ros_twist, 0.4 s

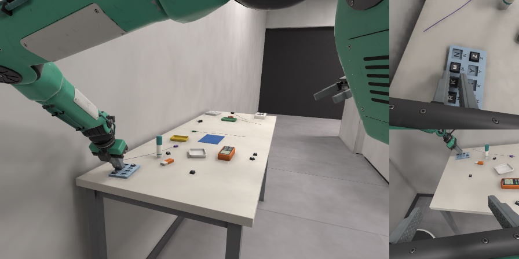R 581 -36 305, -5 87 -48, 100 4 -5, 110. L 613 640 30, 54 -7 -84, -13 -99 0, 16. Base. Camera -178 297 373, 97 8 -24, 9 -100 3

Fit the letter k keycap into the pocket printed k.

right_twist: {linear: {x: 0.000, y: 0.000, z: 0.000}, angular: {x: 0.00, y: 0.00, z: 0.00}}
right_gripper: {position: 0.110}
left_twist: {linear: {x: 0.000, y: -0.001, z: -0.010}, angular: {x: 0.00, y: 0.00, z: 0.00}}
left_gripper: {position: 0.012}
cmd_vel: {linear: {x: 0.000, y: 0.000}, angular: {z: 0.000}}
